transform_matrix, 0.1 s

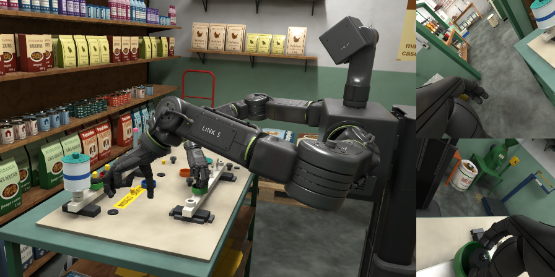R 499 -66 104, -1 1 -100, -60 80 1, 36, tips 13 15 104, 20 63 106, 5 63 105, -8 34 55, -18 33 50. L 528 409 265, 0 0 -100, -98 -21 0, 69, tips 13 2 105, 20 -80 105, 5 -80 105, -8 -33 55, -18 -33 50. Base. Camera 207 1061 598, 23 -93 -28, -97 -25 5
right matrix: -0.801 -0.599 -0.006 0.499 -0.599 0.801 0.010 -0.066 -0.001 0.011 -1.000 0.104; gripper: 0.036; thumb: 0.013 0.015 0.104; index: 0.020 0.063 0.106; middle: 0.005 0.063 0.105; ring: -0.008 0.034 0.055; little: -0.018 0.033 0.050
left matrix: 0.206 -0.978 0.003 0.528 -0.978 -0.206 -0.003 0.409 0.003 -0.003 -1.000 0.265; gripper: 0.069; thumb: 0.013 0.002 0.105; index: 0.020 -0.080 0.105; middle: 0.005 -0.080 0.105; ring: -0.008 -0.033 0.055; little: -0.018 -0.033 0.050
base: 0.000 0.000 0.000

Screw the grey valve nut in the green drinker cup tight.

right matrix: -0.801 -0.599 -0.003 0.500 -0.599 0.801 0.004 -0.066 0.000 0.005 -1.000 0.104; gripper: 0.033; thumb: 0.012 0.018 0.104; index: 0.020 0.060 0.106; middle: 0.005 0.061 0.105; little: -0.018 0.033 0.049
left matrix: 0.206 -0.978 0.003 0.529 -0.978 -0.206 -0.002 0.409 0.003 -0.002 -1.000 0.265; thumb: 0.013 0.001 0.105; ring: -0.008 -0.034 0.055
